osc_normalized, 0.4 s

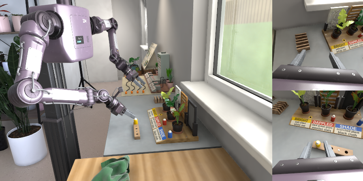R 373 13 79, 59 46 -66, 62 -78 1, 39. L 347 357 157, 72 -1 -69, -1 -100 0, 76. Base. Camera 700 -906 522, -29 91 -30, 96 29 -5

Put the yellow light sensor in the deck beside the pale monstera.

[0.009, 0.008, -0.025, 0.000, 0.000, 0.000, 0.29, 0.002, 0.001, -0.002, 0.000, 0.000, 0.000, -0.38, 0.000, 0.000, 0.000]
